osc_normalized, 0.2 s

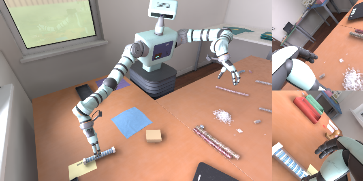R 493 -711 73, 9 -2 -100, 99 -13 9, 55, tips 13 6 105, 18 73 106, 3 73 106. L 615 67 244, 9 -1 -100, -99 6 -9, 81, tips 13 10 103, 18 -89 104, 3 -89 105. Base. Camera 977 -746 714, -71 41 -57, 52 85 -5

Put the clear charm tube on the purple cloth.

[0.000, -0.005, -0.126, 0.000, 0.000, 0.000, -0.23, -0.001, 0.018, 0.000, 0.000, -0.020, 0.000, 0.000, -0.033, 0.000, 0.000, 0.000, 0.000, 0.000, 0.000, 0.000, -1.00, 0.000, 0.000, 0.000, 0.000, 0.000, 0.000, 0.000, 0.000, 0.000, 0.000, 0.000, 0.000]
